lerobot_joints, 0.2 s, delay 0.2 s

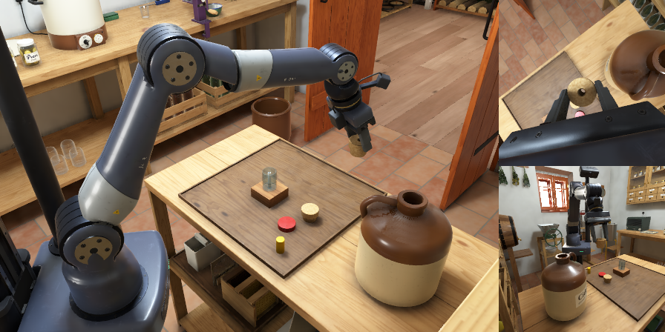R joints -18 39 59 1 59 0, 650 199 301, 36 13 -92, 30 -95 -2, 48. Torso joints 528. Base. Camera 322 -632 855, 6 81 -58, 99 -11 -4
{"j1.pos": -18.3, "j2.pos": 39.1, "j3.pos": 59.1, "j4.pos": 0.9, "j5.pos": 59.0, "j6.pos": 0.5, "grip.pos": 43, "t1.pos": 528.5, "forward.pos": 0.0, "left.pos": 0.0, "turn_left.pos": 0.0}

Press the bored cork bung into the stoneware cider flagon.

{"j1.pos": -9.4, "j2.pos": 41.8, "j3.pos": 51.5, "j4.pos": 0.9, "j5.pos": 64.1, "j6.pos": -0.1, "grip.pos": 34, "t1.pos": 528.5, "forward.pos": 0.0, "left.pos": -0.1, "turn_left.pos": 0.0}
